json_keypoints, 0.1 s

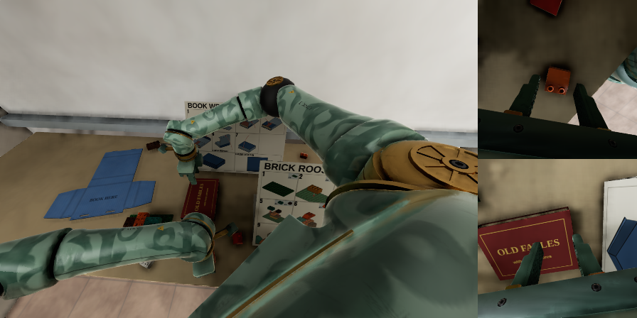R 515 -160 83, 0 0 -100, 75 -66 0, 42. L 266 -45 34, 0 0 -100, -89 45 0, 48. Base. Head -41 49. Camera 132 -52 593, 50 -44 -75, -66 -75 0
{"right": {"points": [514.9, -159.9, 203.1, 491.1, -139.6, 83.1, 538.2, -180.5, 83.0]}, "left": {"points": [266.0, -45.5, 153.7, 235.4, -30.0, 33.7, 296.3, -60.9, 33.6]}, "base": [0.0, 0.0, 0.000], "head": [-0.720, 0.849]}

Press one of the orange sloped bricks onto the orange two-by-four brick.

{"right": {"points": [515.0, -159.8, 203.3, 491.2, -139.6, 83.3, 538.3, -180.4, 83.2]}, "left": {"points": [264.9, -45.9, 140.3, 234.4, -30.2, 20.3, 295.3, -61.1, 20.2]}, "base": [-0.1, 0.0, 0.000]}
